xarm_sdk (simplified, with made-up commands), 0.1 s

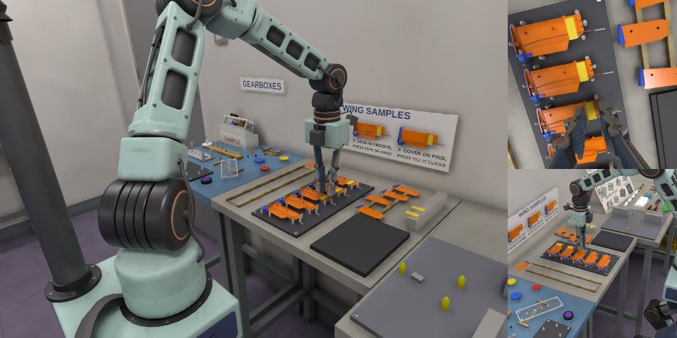R 515 40 45, 0 0 -100, 4 -100 0, 20. Base. Camera -116 -423 423, 59 71 -38, 75 -66 -7
arm.set_servo_cartesian([515.0, 40.0, 44.8, -180.0, -0.3, 2.2])
arm.set_gripper_position(120)
base.move(0.0, 0.0, 0.0)

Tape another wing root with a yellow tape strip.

arm.set_servo_cartesian([520.5, 24.2, 48.8, -180.0, -0.8, 9.2])
arm.set_gripper_position(117)
